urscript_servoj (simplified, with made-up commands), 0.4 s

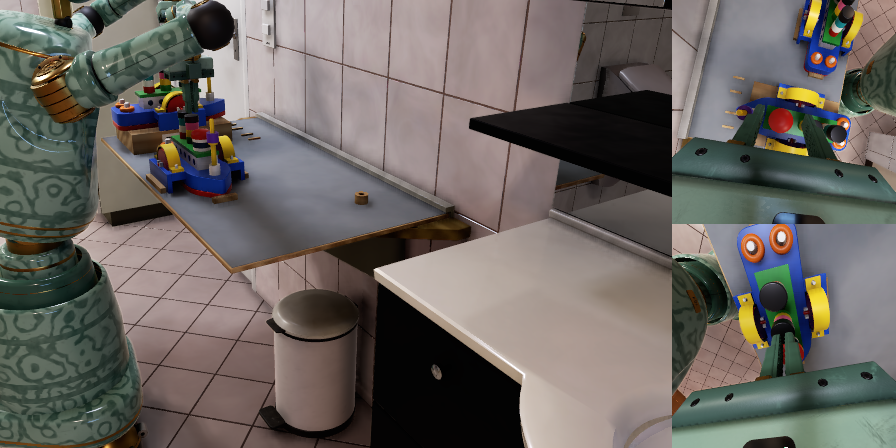R joints 132 21 -94 116 -98 102 -37, 404 -35 956, 0 0 -100, 99 15 0, 5. L joints 129 74 -83 101 -96 121 -86, 472 332 1057, 7 -48 -88, -99 -15 0, 53. Torso joints 180. Base. Camera 99 -1590 1331, 38 83 -40, 91 -40 2
right: servoj([2.2954, 0.3582, -1.6450, 2.0305, -1.7133, 1.7718, -0.6371])
right: rq_move(242)
left: servoj([2.2533, 1.2945, -1.4444, 1.7627, -1.6823, 2.1073, -1.4965])
left: rq_move(132)
set_torso([0.180])
set_base([0.000, 0.000, 0.0000])

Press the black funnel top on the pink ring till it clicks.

right: servoj([2.4113, 0.5874, -1.6351, 2.1026, -1.6539, 1.8889, -0.8320])
right: rq_move(237)
left: servoj([2.2519, 1.2951, -1.4447, 1.7638, -1.6815, 2.1055, -1.4958])
set_base([0.000, 0.000, -0.0005])
